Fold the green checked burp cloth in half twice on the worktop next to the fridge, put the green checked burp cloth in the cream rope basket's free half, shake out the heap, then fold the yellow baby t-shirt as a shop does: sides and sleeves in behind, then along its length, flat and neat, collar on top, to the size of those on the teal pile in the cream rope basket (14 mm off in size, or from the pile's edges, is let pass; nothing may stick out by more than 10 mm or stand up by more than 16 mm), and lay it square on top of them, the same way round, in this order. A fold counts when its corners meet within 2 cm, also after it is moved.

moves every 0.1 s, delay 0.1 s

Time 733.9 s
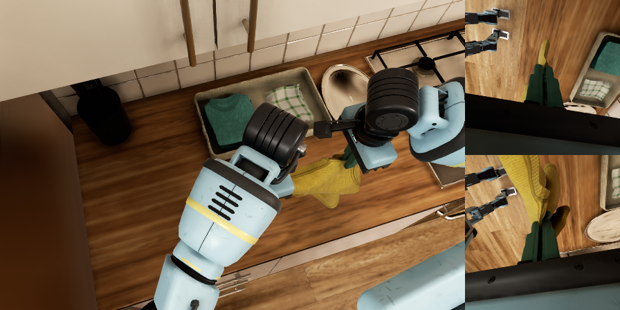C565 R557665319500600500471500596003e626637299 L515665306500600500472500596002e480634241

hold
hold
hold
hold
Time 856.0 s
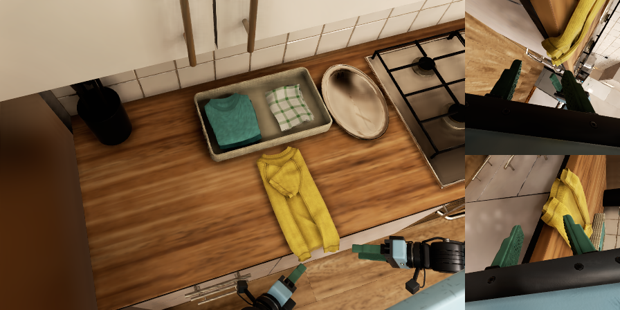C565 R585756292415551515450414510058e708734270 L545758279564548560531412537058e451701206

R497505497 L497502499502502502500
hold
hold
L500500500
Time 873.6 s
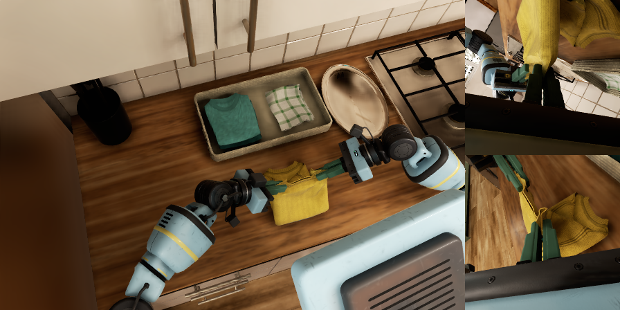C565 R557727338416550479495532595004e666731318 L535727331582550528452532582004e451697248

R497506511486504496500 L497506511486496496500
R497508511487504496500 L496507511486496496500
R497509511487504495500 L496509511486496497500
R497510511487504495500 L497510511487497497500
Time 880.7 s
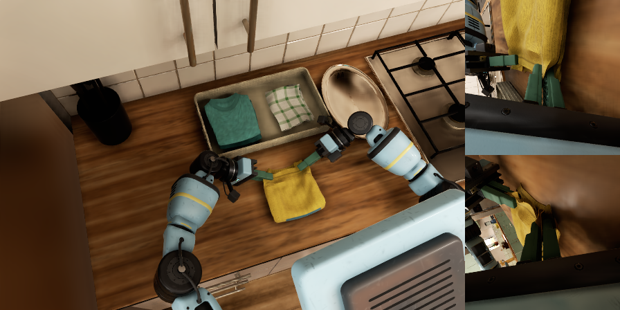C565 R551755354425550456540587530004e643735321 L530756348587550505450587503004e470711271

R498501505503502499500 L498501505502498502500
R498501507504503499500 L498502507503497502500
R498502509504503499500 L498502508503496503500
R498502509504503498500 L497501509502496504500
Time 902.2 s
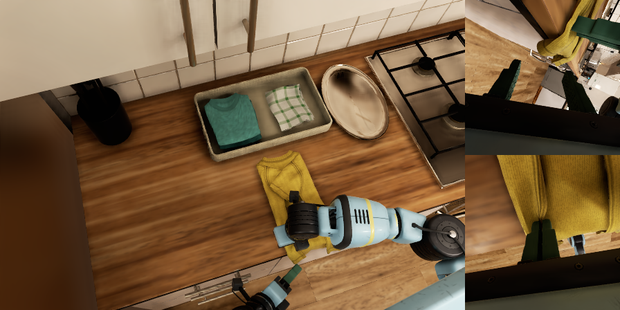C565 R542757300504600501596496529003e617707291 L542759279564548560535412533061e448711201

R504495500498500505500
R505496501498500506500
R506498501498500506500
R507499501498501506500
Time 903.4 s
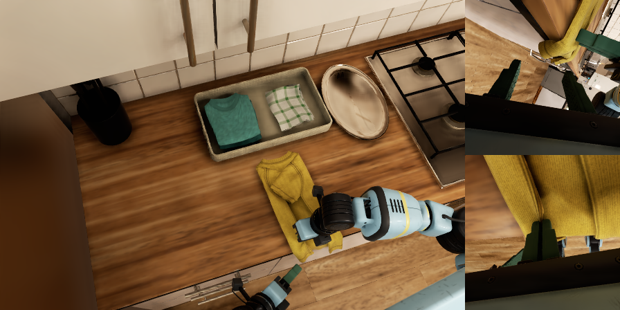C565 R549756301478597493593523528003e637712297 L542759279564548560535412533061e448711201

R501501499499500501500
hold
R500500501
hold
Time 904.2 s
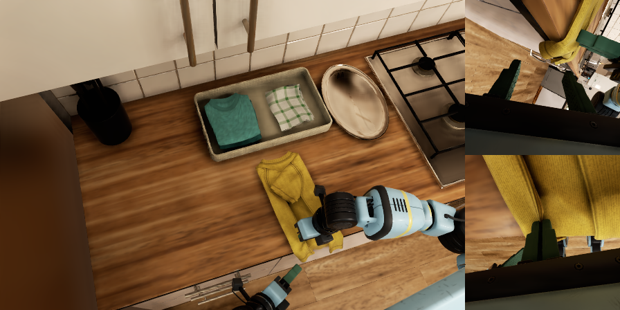C565 R549755301477597493593524528003e638713297 L542759279564548560535412533061e448711201

R499490500
R500493500
R500496501500500501500
R502498502499500503500
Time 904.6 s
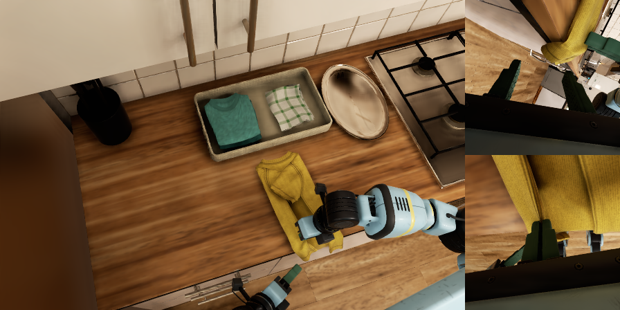C565 R549752301477597493593524528003e638711297 L542759279564548560535412533061e448711201

R505501502499500504500
R507503502499500505500
R506503502499500505500
R506505502498500504500
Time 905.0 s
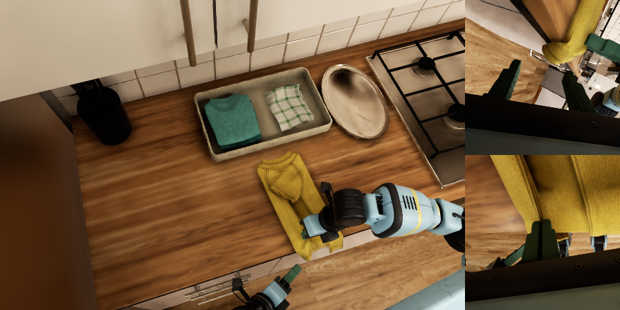C565 R551752302471595492591530527003e642713298 L542759279564548560535412533061e448711201

R504506501498500504500
R503507501499500503500e511505500
R502507501500500503500e508503500
R502505501499500502500
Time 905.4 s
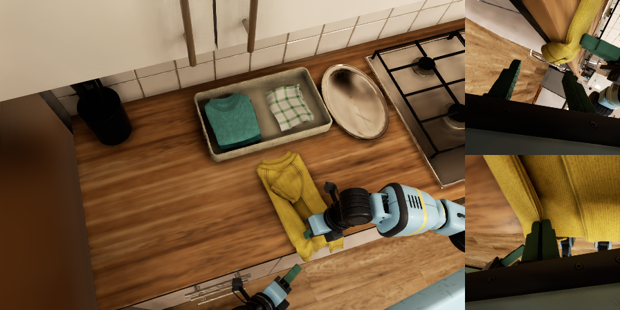C565 R553755303466593490589536527003e647716298 L542759279564548560535412533061e448711201

R501504500
R500502500500500501500
hold
hold
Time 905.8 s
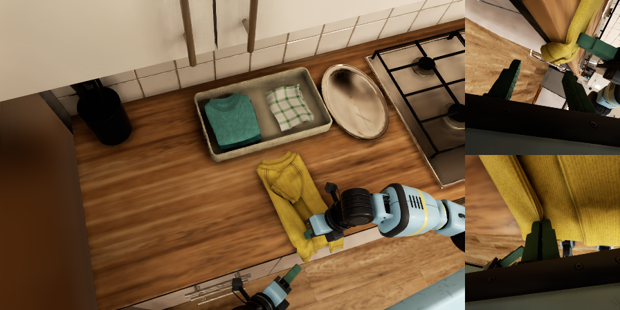C565 R553756303464593490589538527003e649717298 L542759279564548560535412533061e448711201

R502500500500499500510
R504500501499499499518
R505499502
R505497502500500500507
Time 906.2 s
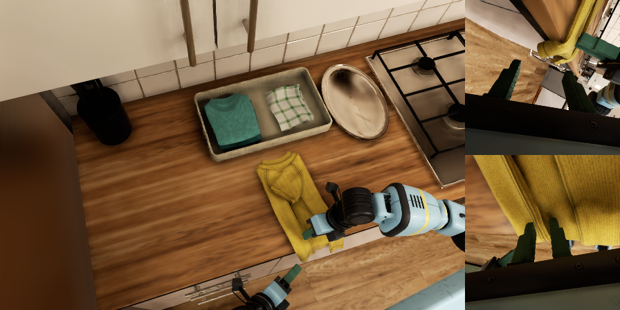C565 R554756303464593489589537527021e649717298 L542759279564548560535412533061e448711201

R504496501
R504496501
R504494501501500496500
R504491502502500492500
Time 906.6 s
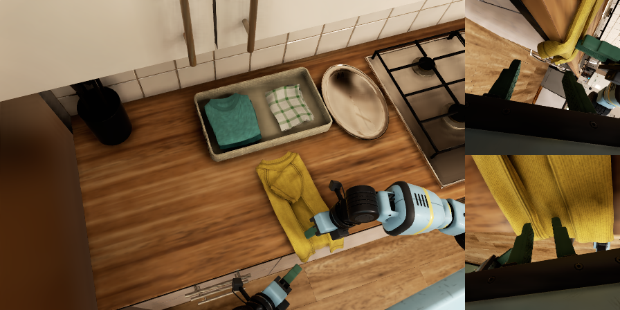C565 R556754304465593489589537527028e651717298 L542759279564548560535412533061e448711201

R506488502503500489500
R509486502504500488500
R511484503504500487500
R512485504504500487500
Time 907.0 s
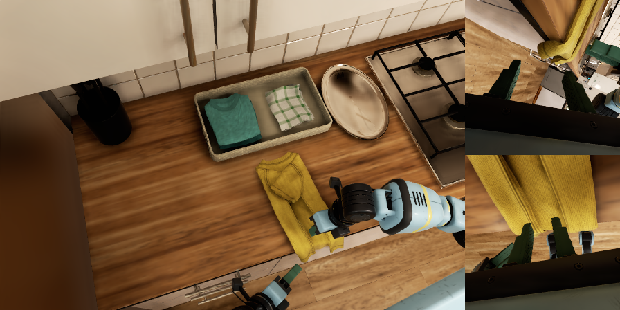C565 R559749305481598494594520529028e646710298 L542759279564548560535412533061e448711201

R511490504503500490500
R510495503502500493500
R507499502501500496500
R504500501
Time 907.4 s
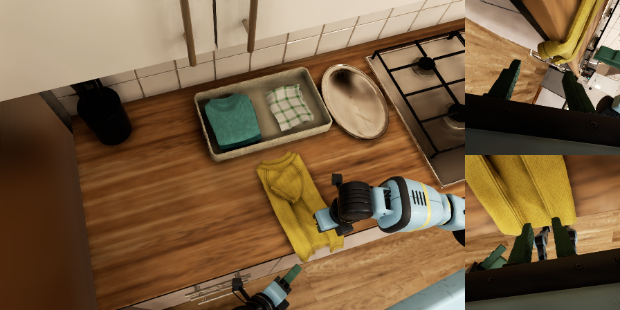C565 R564745306494600498595506529028e643704297 L542759279564548560535412533061e448711201

R502500501
hold
hold
R501505500
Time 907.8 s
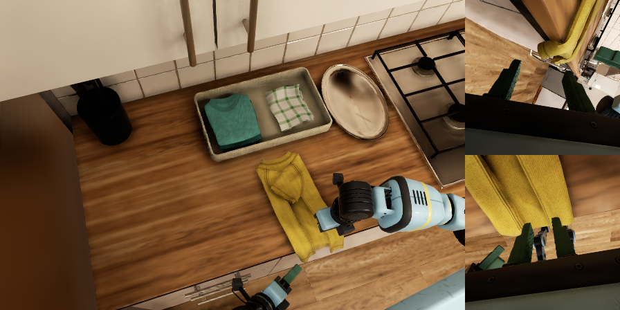C565 R565745307495600498595505529028e643704297 L542759279564548560535412533061e448711201

R502510501
R502516501e503505501
R502519501500501500500
R502518500
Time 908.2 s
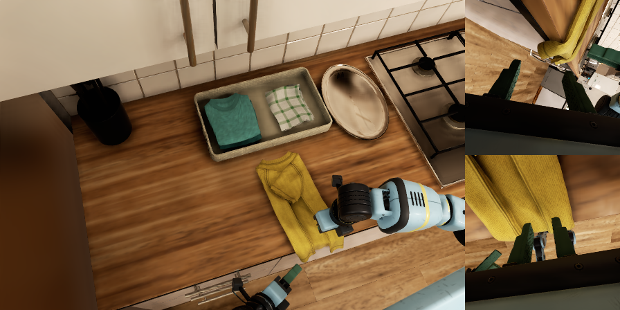C565 R565751307495600498596505529028e644705298 L542759279564548560535412533061e448711201

R501516500
R501513500
R500508501
R500504500
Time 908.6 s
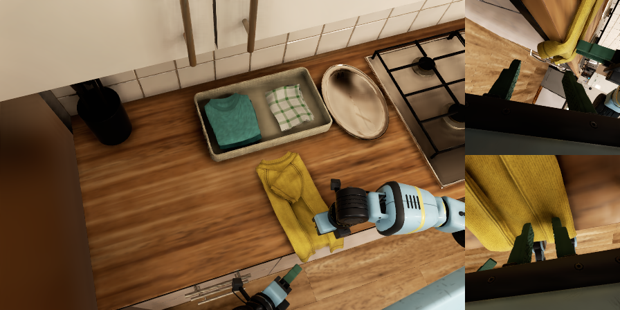C565 R566757307495600498596505528028e645709298 L542759279564548560535412533061e448712201

hold
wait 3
R500501500
hold
R500502500
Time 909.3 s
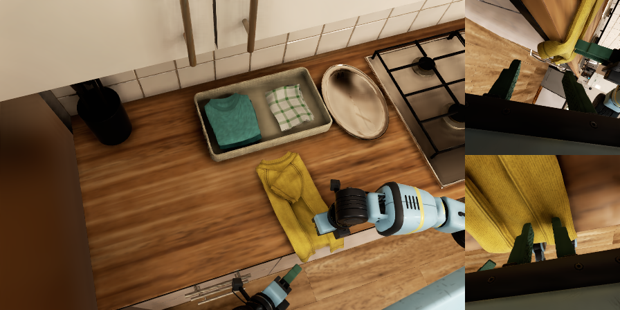C565 R566757307495600498596505528028e645710298 L542759279564548560535412533061e448712201

hold
hold
R500501500500500500496
R501501500
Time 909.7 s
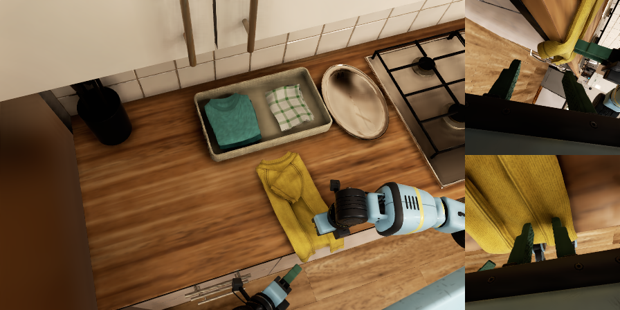C565 R566758307495600498596505528028e645710298 L542759279564548560535412533061e448712201

R502501501500500500495
R502501501
R502501501500500500495
R503501501
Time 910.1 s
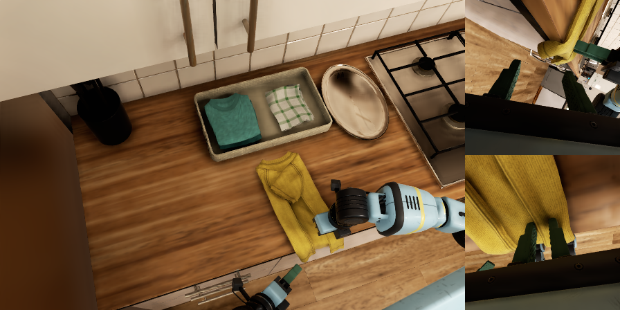C565 R567758307495600499596505528014e646710298 L542759279564548560535412533061e448712201

R503501501500500500496
R503501501
R502501501500500500497
R502501501
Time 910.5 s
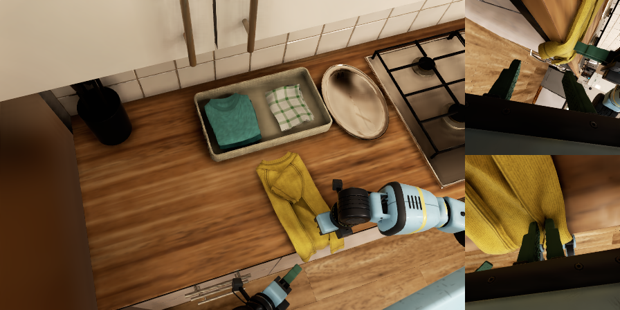C565 R568758308495600499596505528005e647710298 L542759279564548560535412533061e448712201

R502501501500500500497
R503501501
hold
hold
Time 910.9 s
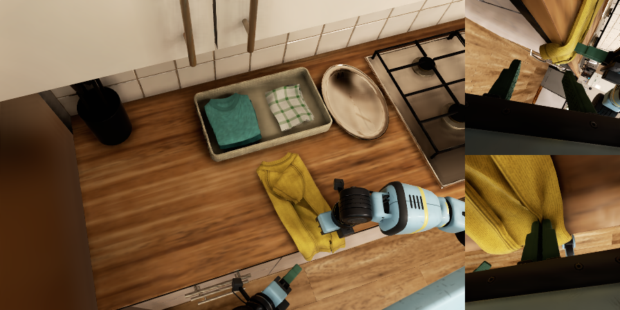C565 R569758308495600499596505528003e648710298 L542759279564548560535412533061e448712201

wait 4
R500499500500500499500
R500497500501500498500
R499494500501500497500
R498492500501499496500
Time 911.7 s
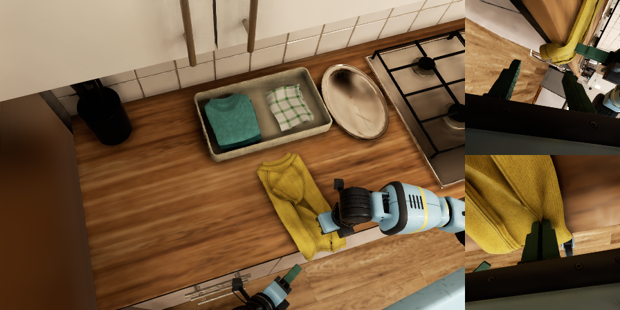C565 R569757308496600499596504528003e647710298 L542759279564548560535412533061e448712201

R497491499501499495500
R496492498502500494500
R496494499502500494500
R496495499502500494500
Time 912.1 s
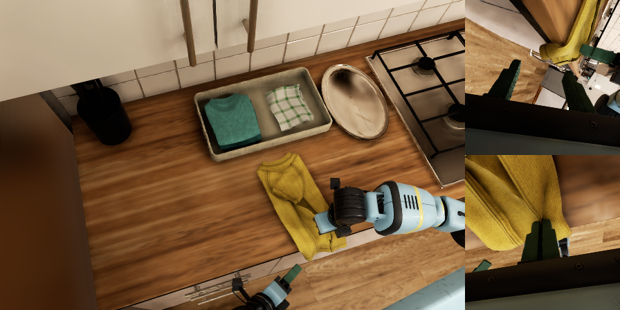C565 R568754308503600501596496529003e642707298 L542759279564548560535412533061e448712201

R497496499501500496500
R497498499501500498500
hold
R499499500500500499500
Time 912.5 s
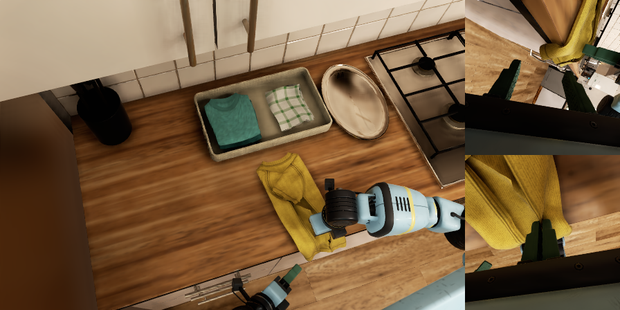C565 R566752307510599503595490529003e638705297 L542759279564548560535412533061e448712201

hold
R500500500
hold
hold
hold
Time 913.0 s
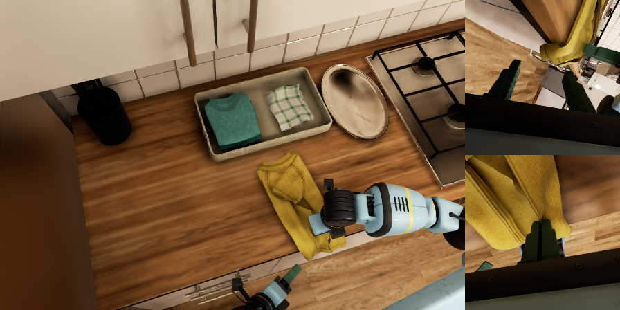C565 R566752307510599503595489529003e637704297 L542759279564548560535412533061e448712201

L504502501
L509503503500500500505
L513505505
L514506506500500500508
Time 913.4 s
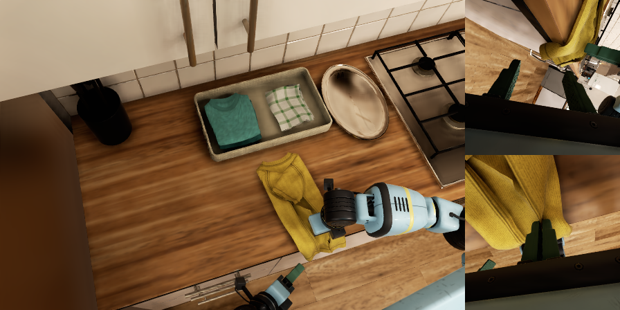C565 R566752307510599503595489529003e637705297 L545760280564548560535412533066e449713203

L514506507
L513505508500500500504
L512505508
L511504508500500500504
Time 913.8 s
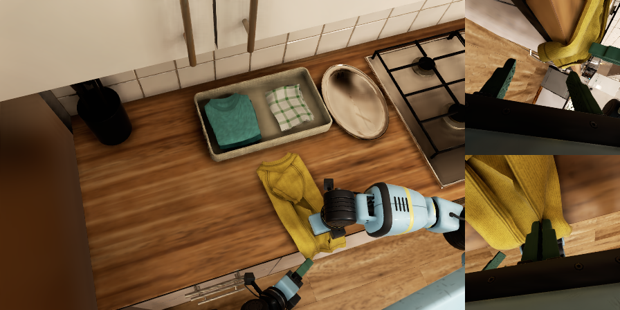C565 R566752307510599503595489529003e637705297 L550762283564548560535412533073e451718210

L510503508
L509502509500501500503e507499513
L507501509e507497512
L505500510500500500500e507499511
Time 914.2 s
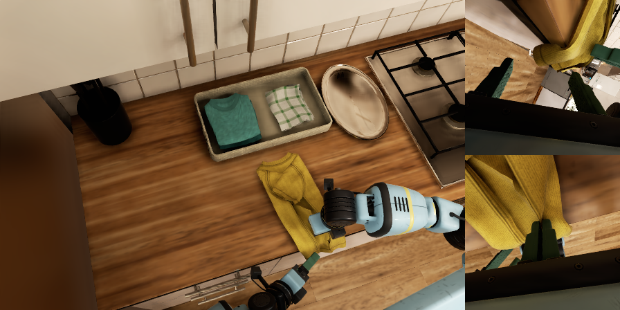C565 R566752307510599503595489529003e637704297 L555764287564548559536413533080e454720216

L503501513e506498511
L502499517
L501500517
L501498514500500500492
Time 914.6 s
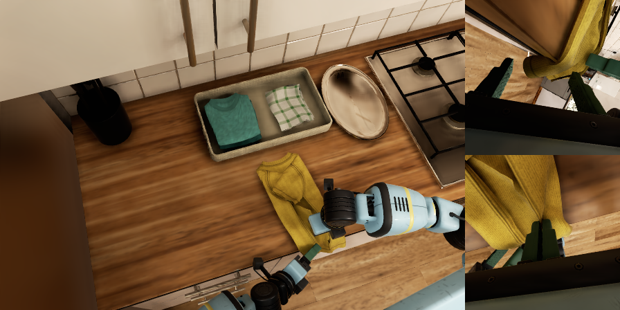C565 R566752307510599503595489529003e637704297 L557764292564549559536413533080e457718221

L502494508
L502490502500500500492
L501488497500500500492
L500487493500500500492
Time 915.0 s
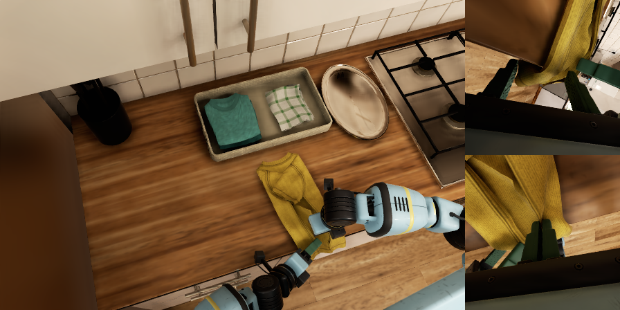C565 R566752307510599503595489529003e637704297 L557761296564549559536413533064e458716223

L500488493500500500492
L499490496500500500492
L498493500500500500492
L497496502500500500492
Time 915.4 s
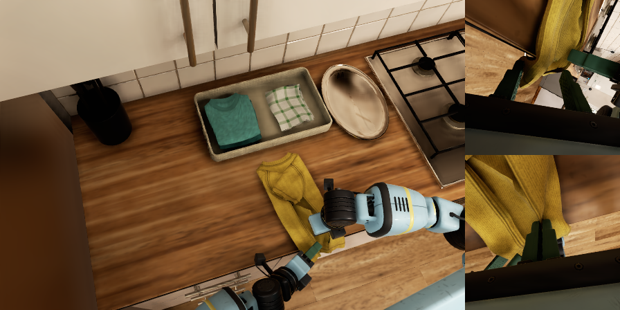C565 R566752307510599503595489529003e637704297 L557756294564549559536413533048e457712222

L498499502500500500493
hold
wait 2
L502501500
L504503500500500500492
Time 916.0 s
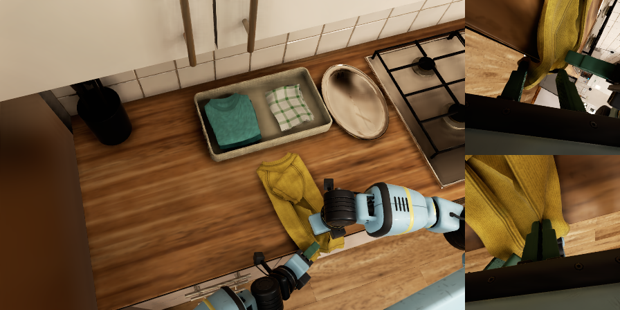C565 R566752307510599503595489529003e637704297 L556755294564549559536413533041e457711222

L504502501
L503501501500500500492
L501501500
L499502499500500500492
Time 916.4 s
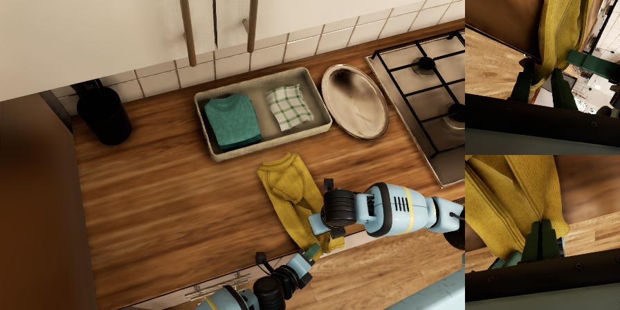C565 R566752307510599503595489529003e637704297 L558756295564549559536413533025e458712223

L498503499
L498504498500500500492
L498504498
L498504499500500500496
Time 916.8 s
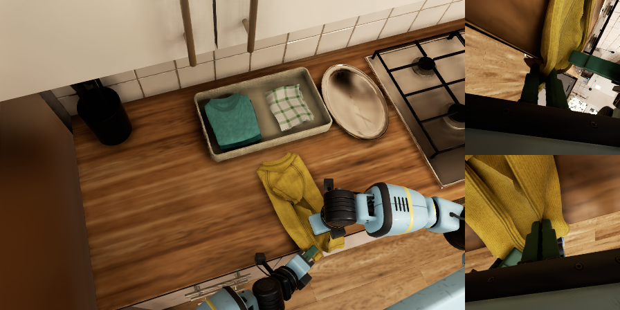C565 R566752307510599503595489529003e637704297 L557757294564549559536413533009e458713222

L499504499
L499503499500500500497
L499502499
hold
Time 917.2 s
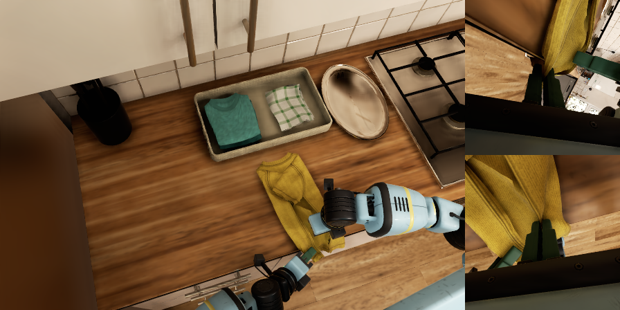C565 R566752307510599503595489529003e637704297 L557759294564548559536413533005e457715221

hold
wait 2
R500500500500500501509
R501499500
R501499500500500501509
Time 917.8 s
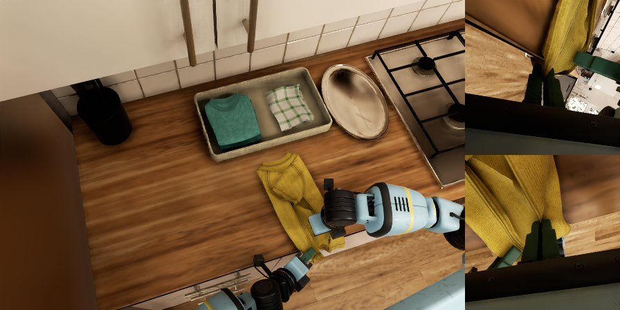C565 R566752307510599503595490529004e637704297 L557759293565548559535412533005e457715221

R500499500500500502500
hold
R501499501499501502500
hold
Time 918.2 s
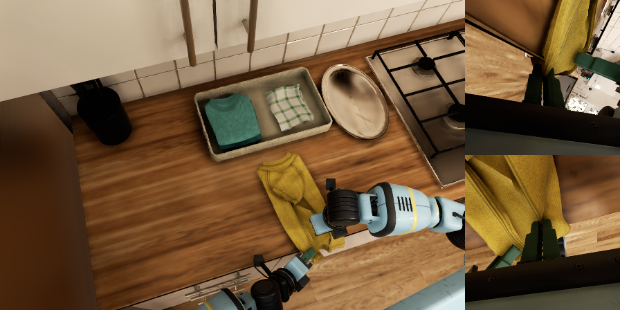C565 R566752307508600503595492529004e639704297 L557759293565548559535412533005e457715221

hold
hold
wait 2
L499500500
L498500499
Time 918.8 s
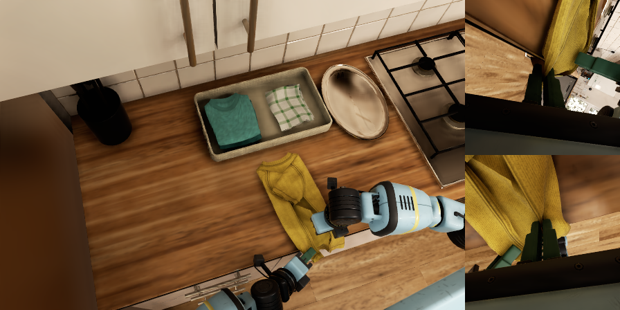C565 R566752307507600502596493528004e639705297 L557759293565548559535412533005e457715221

L496500499
L495499499
L495499499e497494496
L495499498500499501500e497493496
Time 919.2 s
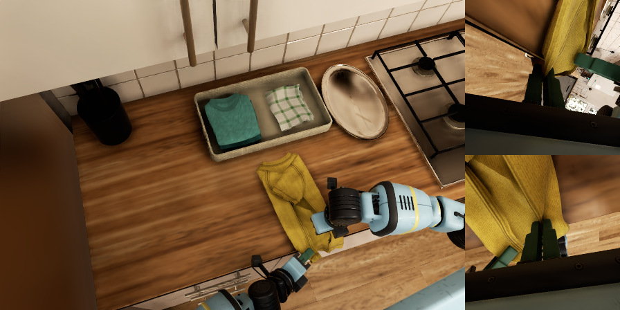C565 R566752307506600502596493528004e639705297 L555759293565548559535412533005e456714220

L495499498e499496497
L494499499
L495500499
R500500500 L496499499
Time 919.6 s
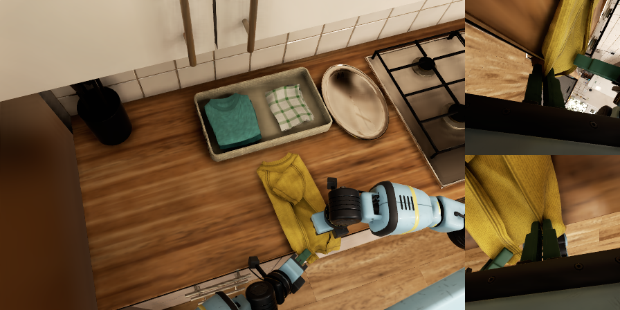C565 R566752307506600502596493528004e639705297 L553758292564549560536413533005e455712218

L497499499
hold
hold
L499500500
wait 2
R500500500500500500509
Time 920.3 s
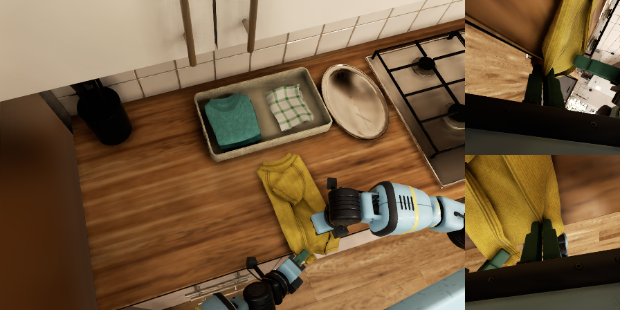C565 R566752307506600502596493528004e639705297 L552758292564549560536413533005e455711217

R501499500
R501499501500499500500
R501499501
R501499500500500501500
R500499500500500501509
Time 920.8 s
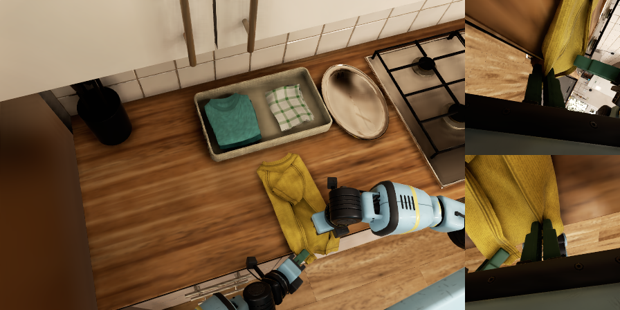C565 R567751307506600502595494529004e640705297 L552758292564549560536413533005e455711217

hold
R500500500
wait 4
L499500499
L498500499
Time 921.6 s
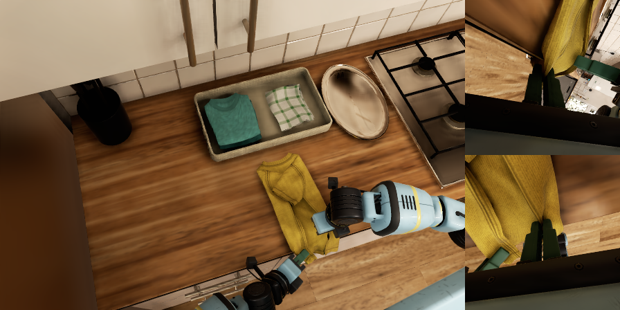C565 R567751307505600502595495529004e640705297 L552758292564549560536413533005e455711217

L498500499
L497500499
L497500498
L497500498500501500500
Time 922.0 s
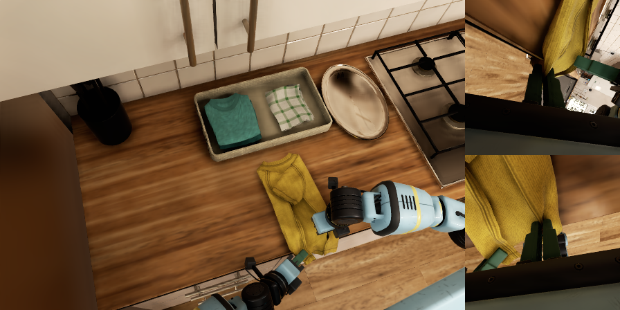C565 R567751307505600502595495529004e640705297 L551758292564549560536413533005e454711216

L497500499
R500500500500500500497 L498500500
L499500500
L499500499
